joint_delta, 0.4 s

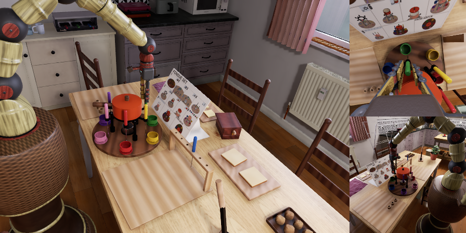R joints 17 19 30 84 0 47 12, 606 -176 205, 0 0 -100, -50 -87 0, 25. Torso joints 249. Base. Camera -231 -1028 927, 65 50 -57, 65 -75 7

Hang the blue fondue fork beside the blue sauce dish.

R505462466498500574495500 B500500500
